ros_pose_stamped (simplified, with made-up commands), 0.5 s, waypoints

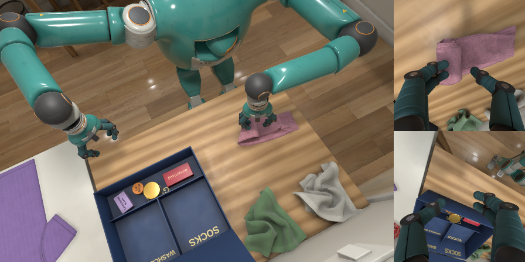R 370 -461 189, -1 1 -100, -58 82 1, 52, tips 0 -35 145, 12 34 147, -12 34 147. L 441 29 64, 6 9 -99, 41 90 11, 40, tips 0 30 146, 12 -28 147, -12 -28 147. Base. Camera 719 -216 852, -39 5 -92, 34 94 -9
right_pose: {position: {x: 0.3699, y: -0.4607, z: 0.1894}, orientation: {x: 0.302, y: -0.953, z: -0.004, w: 0.002}}
right_gripper: {position: 0.0522}
right_thumb: {thumb_x: 0.0000, thumb_y: -0.0352, thumb_z: 0.1454}
right_index: {index_x: 0.0115, index_y: 0.0340, index_z: 0.1465}
right_middle: {middle_x: -0.0115, middle_y: 0.0342, middle_z: 0.1466}
left_pose: {position: {x: 0.4415, y: 0.0294, z: 0.0643}, orientation: {x: 0.213, y: 0.976, z: 0.052, w: 0.021}}
left_gripper: {position: 0.0404}
left_thumb: {thumb_x: 0.0000, thumb_y: 0.0296, thumb_z: 0.1456}
left_index: {index_x: 0.0115, index_y: -0.0278, index_z: 0.1467}
left_middle: {middle_x: -0.0115, middle_y: -0.0280, middle_z: 0.1466}
base: {forward: 0.0000, left: 0.0000, turn_left: 0.000}

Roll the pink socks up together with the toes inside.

right_pose: {position: {x: 0.3702, y: -0.4605, z: 0.1895}, orientation: {x: 0.302, y: -0.953, z: -0.004, w: 0.002}}
right_thumb: {thumb_x: 0.0000, thumb_y: -0.0349, thumb_z: 0.1453}
right_index: {index_x: 0.0115, index_y: 0.0338, index_z: 0.1465}
right_middle: {middle_x: -0.0115, middle_y: 0.0344, middle_z: 0.1465}
left_pose: {position: {x: 0.4298, y: -0.0060, z: 0.0626}, orientation: {x: 0.260, y: 0.957, z: 0.122, w: 0.038}}
left_gripper: {position: 0.0405}
left_thumb: {thumb_x: 0.0000, thumb_y: 0.0303, thumb_z: 0.1456}
left_index: {index_x: 0.0115, index_y: -0.0281, index_z: 0.1467}
left_middle: {middle_x: -0.0115, middle_y: -0.0282, middle_z: 0.1466}
